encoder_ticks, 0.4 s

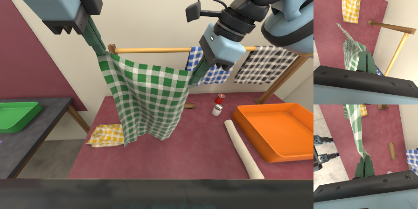R joints 115 38 -67 110 106 -98 -12, 397 -116 1265, 17 26 -95, 99 -3 17, 2. L joints 148 36 -92 108 -70 95 -17, 393 140 1350, 44 0 -90, 90 0 44, 2. Torso joints 502. Base. Head 0 45. Camera 115 0 1430, 71 0 -70, 0 -100 0
3358,2479,1288,3303,3255,932,1914,2,3737,2457,1005,3282,1249,3130,1857,2,502,0,0,2048,2049,2558

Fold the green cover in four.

3431,2465,1266,3328,3345,875,1971,3,3739,2468,1008,3308,1360,3157,1887,0,503,0,0,2048,2049,2558
